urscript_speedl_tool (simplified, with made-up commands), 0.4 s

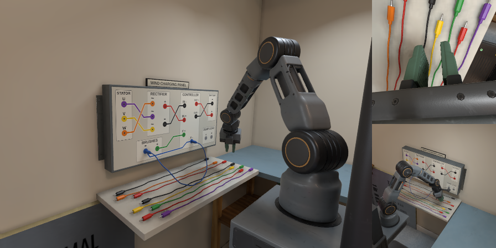R 228 260 988, 14 92 37, 94 -1 -33, 21. Base. Camera 378, 0 15 99, 100 -3 0

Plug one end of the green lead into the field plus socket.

speedl(in_tool([0.021, 0.078, 0.114, -0.29, 0.04, 0.66]), a=5)
rq_move(199)
set_base([0.000, 0.000, 0.000])
